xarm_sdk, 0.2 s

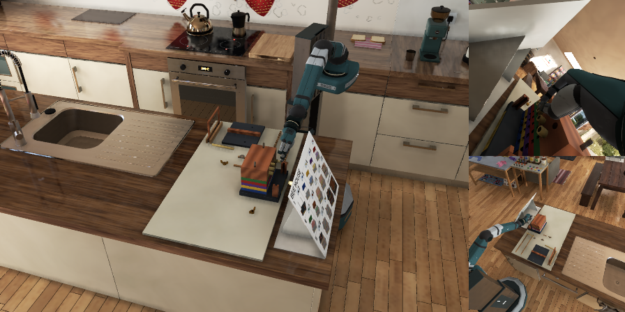R 168 -826 150, -1 -58 -82, 20 -80 56, 0, tips 16 40 121, 17 53 122, 6 44 72. Base. Camera 801 -2129 1227, -45 67 -59, 84 54 -2
arm.set_servo_cartesian([167.9, -826.2, 150.3, 145.4, 7.4, 9.2])
arm.set_gripper_position(0)
arm.move_thumb(16.1, 40.4, 121.4)
arm.move_index(17.0, 52.7, 122.1)
arm.move_middle(6.4, 43.7, 72.1)
base.move(0.0, 0.0, 0.0)

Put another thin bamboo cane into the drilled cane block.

arm.set_servo_cartesian([167.8, -798.7, 172.1, 145.6, 7.4, 9.2])
arm.set_gripper_position(55)
arm.move_thumb(15.2, 31.6, 124.3)
arm.move_index(15.2, 62.0, 125.1)
arm.move_middle(5.7, 43.8, 74.0)
